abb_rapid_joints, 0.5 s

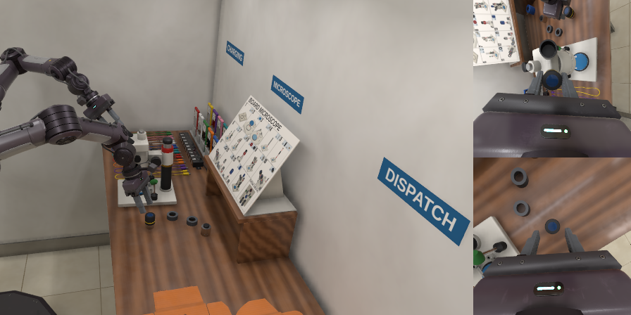R joints 113 2 -130 79 -62 9 15, 604 -67 93, 32 -19 -93, -50 -87 0, 52. L joints 139 71 -120 126 -53 2 -141, 521 185 295, 62 -38 -69, -67 21 -71, 36. Torso joints 655. Base. Camera 438 -1307 942, 33 83 -45, 94 -31 11
T_ROB_R: MoveAbsJ [113.3,2.2,-129.9,78.8,-62.1,8.7,15.3], vmax, fine, tool0;
T_ROB_R: g_MoveTo 51.5;
T_ROB_L: MoveAbsJ [139.4,70.5,-119.5,126.4,-52.6,2.5,-141.4], vmax, fine, tool0;
T_ROB_L: g_MoveTo 35.9;
Set_torso [654.8];
Set_base [0.0,0.0,0.0];

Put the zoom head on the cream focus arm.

T_ROB_L: MoveAbsJ [139.3,70.5,-119.6,126.3,-52.4,2.3,-141.4], vmax, fine, tool0;
T_ROB_L: g_MoveTo 49.2;
Set_base [0.2,0.1,0.0];
